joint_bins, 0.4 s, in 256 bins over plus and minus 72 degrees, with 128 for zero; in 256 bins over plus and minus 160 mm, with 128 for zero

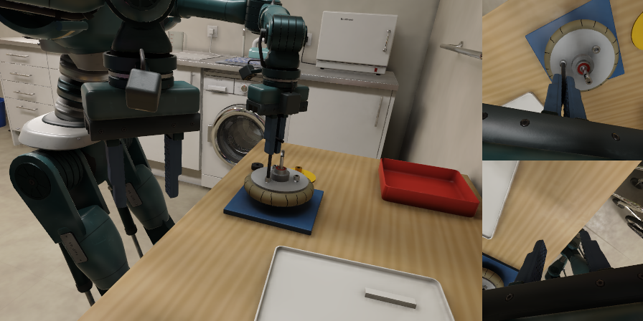R joints 72 96 -77 125 -92 85 -100, 307 -410 182, 0 0 -100, -77 -64 1, 49. L joints 85 -5 -95 74 -93 83 31, 431 -107 144, 0 -1 -100, 74 67 -1, 5. Torso joints 437. Base. Camera 463 -737 371, -14 91 -38, 98 17 6

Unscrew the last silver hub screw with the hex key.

128 128 128 128 128 128 128 113 127 129 129 128 127 129 217 0 128 128 128 128
